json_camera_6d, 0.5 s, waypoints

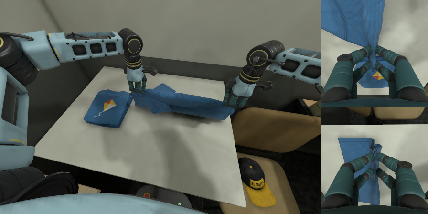R 302 -15 522, 0 62 79, -20 77 -61, 0, tips 18 -7 132, 19 10 131, -19 9 132, -19 -8 132. L -102 -80 574, 0 62 79, -20 77 -60, 0, tips 19 6 131, 19 -10 132, -19 -12 132, -19 4 132. Base. Head 11 52. Camera 1355, 0 -62 -79
{"right": {"position": [0.302, -0.015, 0.522], "rotation": [0.979, 0.160, -0.124, -0.202, 0.769, -0.606], "gripper": 0.000, "thumb": [0.018, -0.007, 0.132], "index": [0.019, 0.010, 0.131], "middle": [-0.019, 0.009, 0.132], "ring": [-0.019, -0.008, 0.132]}, "left": {"position": [-0.102, -0.080, 0.574], "rotation": [0.980, 0.158, -0.122, -0.200, 0.772, -0.604], "gripper": 0.000, "thumb": [0.019, 0.006, 0.131], "index": [0.019, -0.010, 0.132], "middle": [-0.019, -0.012, 0.132], "ring": [-0.019, 0.004, 0.132]}, "base": [0.000, 0.000, 0.000], "head": [0.199, 0.900]}

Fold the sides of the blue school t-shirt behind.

{"right": {"position": [0.295, 0.035, 0.525], "rotation": [0.979, 0.162, -0.122, -0.203, 0.803, -0.560], "gripper": 0.000, "thumb": [0.018, 0.023, 0.112], "index": [0.019, -0.032, 0.100], "middle": [-0.019, -0.033, 0.098], "ring": [-0.019, 0.033, 0.098]}, "left": {"position": [-0.109, -0.031, 0.577], "rotation": [0.980, 0.156, -0.125, -0.199, 0.806, -0.557], "gripper": 0.000, "thumb": [0.019, -0.023, 0.112], "index": [0.019, 0.033, 0.098], "middle": [-0.019, 0.031, 0.099], "ring": [-0.019, -0.037, 0.095]}, "base": [0.000, 0.000, 0.000], "head": [0.198, 0.899]}
